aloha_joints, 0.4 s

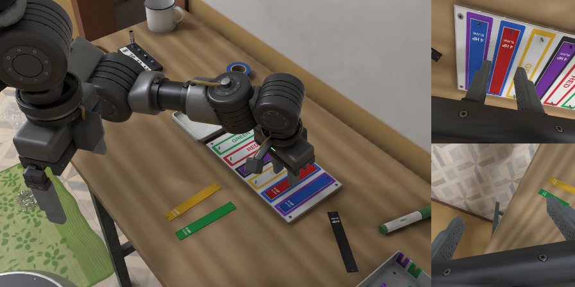R joints 138 -8 -130 103 -35 37 -158, 457 8 274, 0 0 -100, 0 100 0, 110. L joints 50 3 -11 56 3 -99 54, 710 281 49, 12 16 -98, -79 61 0, 32. Torso joints 782. Camera 734 -327 746, -18 67 -72, 97 26 0
[0.876, 0.059, -0.184, 0.981, 0.050, -1.735, 0.951, 0.29, 2.402, -0.138, -2.262, 1.795, -0.605, 0.644, -2.751, 1.00, 0.782]

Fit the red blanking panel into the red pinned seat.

[0.866, 0.056, -0.184, 0.923, 0.053, -1.666, 0.951, 0.29, 2.402, -0.138, -2.262, 1.795, -0.605, 0.644, -2.751, 1.00, 0.782]
